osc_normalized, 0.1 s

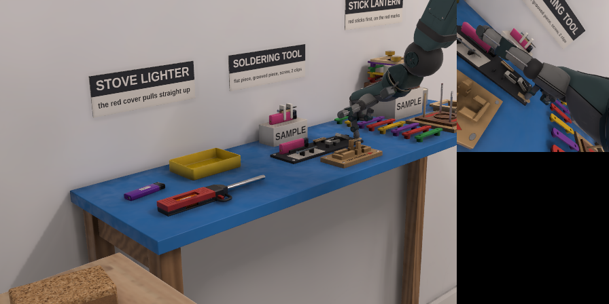R 556 108 22, 18 2 -98, 96 20 18, 12, tips 123 19 42, 22 52 125, 5 40 64. Base. Camera -535 919 391, 88 -39 -29, -41 -91 -4

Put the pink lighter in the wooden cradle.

[0.008, 0.038, 0.038, 0.008, -0.039, 0.018, 0.75, 0.000, 0.000, 0.000, 0.000, 0.000, 0.000, 0.000, 0.000, 0.000, 0.000, 0.000, 0.000]
